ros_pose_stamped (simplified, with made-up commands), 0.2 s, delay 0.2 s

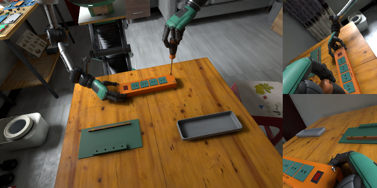R 467 48 704, -20 81 -55, 97 24 0, 68, tips 15 7 124, 23 90 126, 7 89 125, -10 43 56, -22 42 51. L 427 313 895, 3 -3 -100, -25 97 -3, 24, tips 14 -27 124, 23 -65 125, 6 -67 126, -10 -43 56, -21 -38 54. Base. Camera 961 143 1237, -64 0 -77, 13 99 -10
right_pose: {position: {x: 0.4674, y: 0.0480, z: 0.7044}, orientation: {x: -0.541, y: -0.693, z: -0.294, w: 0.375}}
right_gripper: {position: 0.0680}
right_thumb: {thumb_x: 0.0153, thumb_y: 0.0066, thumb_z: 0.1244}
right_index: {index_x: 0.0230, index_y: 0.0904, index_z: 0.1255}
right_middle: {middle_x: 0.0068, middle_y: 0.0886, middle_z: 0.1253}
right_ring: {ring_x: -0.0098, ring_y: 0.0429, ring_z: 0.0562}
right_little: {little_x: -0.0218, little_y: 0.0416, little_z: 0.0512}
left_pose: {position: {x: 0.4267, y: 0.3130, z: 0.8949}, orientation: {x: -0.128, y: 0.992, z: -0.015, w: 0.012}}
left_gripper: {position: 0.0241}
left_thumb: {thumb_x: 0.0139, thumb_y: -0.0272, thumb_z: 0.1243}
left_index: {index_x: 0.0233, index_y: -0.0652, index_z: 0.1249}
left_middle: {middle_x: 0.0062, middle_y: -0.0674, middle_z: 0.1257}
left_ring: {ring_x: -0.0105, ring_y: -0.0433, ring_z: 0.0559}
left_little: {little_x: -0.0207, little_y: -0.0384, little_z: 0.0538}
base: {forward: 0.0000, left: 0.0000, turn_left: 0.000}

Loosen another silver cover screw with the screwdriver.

right_pose: {position: {x: 0.4676, y: 0.0479, z: 0.7046}, orientation: {x: -0.541, y: -0.693, z: -0.293, w: 0.376}}
right_gripper: {position: 0.0535}
right_thumb: {thumb_x: 0.0177, thumb_y: 0.0362, thumb_z: 0.1205}
right_index: {index_x: 0.0220, index_y: 0.0737, index_z: 0.1253}
right_middle: {middle_x: 0.0064, middle_y: 0.0717, middle_z: 0.1224}
right_ring: {ring_x: -0.0101, ring_y: 0.0424, ring_z: 0.0560}
right_little: {little_x: -0.0213, little_y: 0.0411, little_z: 0.0515}
left_pose: {position: {x: 0.4258, y: 0.3089, z: 0.8917}, orientation: {x: -0.488, y: 0.873, z: -0.010, w: 0.017}}
left_gripper: {position: 0.0094}
left_thumb: {thumb_x: 0.0169, thumb_y: -0.0544, thumb_z: 0.1151}
left_index: {index_x: 0.0216, index_y: -0.0536, index_z: 0.1209}
left_middle: {middle_x: 0.0057, middle_y: -0.0522, middle_z: 0.1199}
left_ring: {ring_x: -0.0106, ring_y: -0.0434, ring_z: 0.0555}
left_little: {little_x: -0.0198, little_y: -0.0384, little_z: 0.0540}
base: {forward: -0.0001, left: -0.0001, turn_left: 0.000}
